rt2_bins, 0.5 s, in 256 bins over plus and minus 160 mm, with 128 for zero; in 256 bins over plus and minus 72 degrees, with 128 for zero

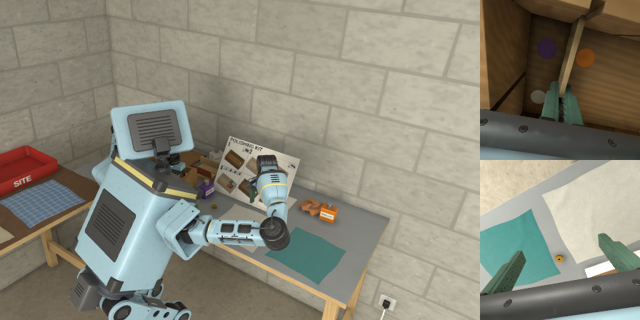R 411 -329 193, 0 0 -100, 1 100 0, 110. L 375 246 53, 0 0 -100, -38 93 0, 6. Base. Camera -644 -1161 1137, 64 60 -48, 70 -71 6

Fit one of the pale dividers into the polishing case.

0 128 128 128 128 128 128 0 128 128 123 128 128 128 255 128 128 128
